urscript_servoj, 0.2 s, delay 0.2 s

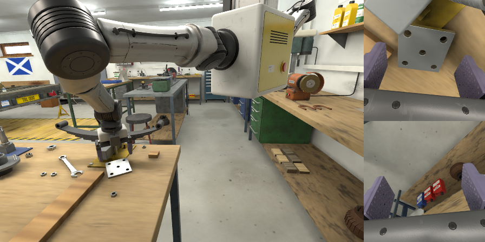R joints 20 125 -21 138 115 -68 31, 275 -415 336, 0 0 -100, 0 -100 0, 94. L joints 56 97 -95 127 64 -50 22, 282 469 69, 14 -4 -99, -28 -96 0, 94. Torso joints 440. Base. Camera -347 710 383, 70 -65 -30, -69 -72 -4
servoj([0.3478, 2.1820, -0.3744, 2.4165, 1.9991, -1.1810, 0.5383]) # right
rq_move(0) # right
servoj([0.9842, 1.6966, -1.6572, 2.2166, 1.1216, -0.8738, 0.3833]) # left
rq_move(0) # left
set_torso([0.440])
set_base([0.000, 0.000, 0.0000])

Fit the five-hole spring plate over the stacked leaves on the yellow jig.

servoj([0.9322, 1.6178, -1.7016, 2.1460, 1.0229, -0.7928, 0.4530]) # left
